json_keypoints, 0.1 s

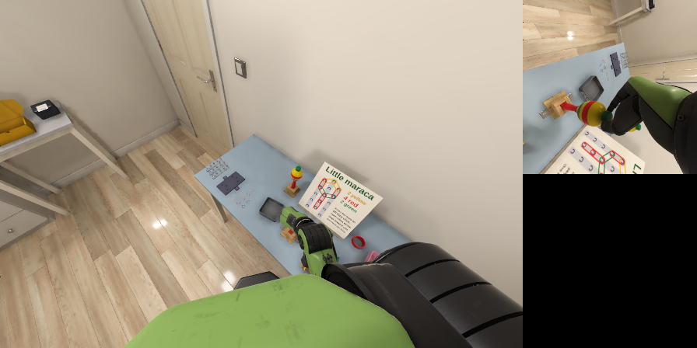R 331 -199 214, 29 -53 -79, 70 69 -20, 11, tips 15 29 125, 15 66 126, 7 44 74, -10 40 66. Base. Head -12 55. Camera 120 -15 863, 56 -12 -82, -21 -98 0
{"arm": {"points": [296.0, -135.3, 309.7, 320.5, -209.8, 217.5, 342.0, -188.6, 211.3], "thumb": [15.1, 28.9, 124.6], "index": [15.1, 65.8, 125.6], "middle": [6.6, 43.6, 73.6], "ring": [-9.7, 40.2, 65.8]}, "base": [0.0, 0.0, 0.000], "head": [-0.210, 0.959]}

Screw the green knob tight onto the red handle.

{"arm": {"points": [334.9, -154.8, 324.9, 325.1, -205.7, 216.2, 342.7, -197.0, 212.4], "thumb": [16.0, 39.8, 121.6], "index": [16.6, 55.3, 122.5], "middle": [6.6, 43.6, 71.6], "ring": [-9.7, 40.2, 63.3]}}
